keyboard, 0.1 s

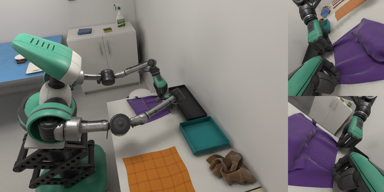R 109 788 847, 0 100 5, -15 -5 99, 0, tips 16 48 119, 21 58 125, 4 54 123, -12 56 122, -28 58 109. L 58 787 988, 0 100 0, -48 0 88, 0, tips 16 -49 120, 20 -59 125, 5 -53 122, -12 -53 121, -28 -55 109. Base. Camera 802, -3 63 78, 100 5 0

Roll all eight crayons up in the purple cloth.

R> thumb 0 1 0 ring 0 -1 0 little 0 -1 0
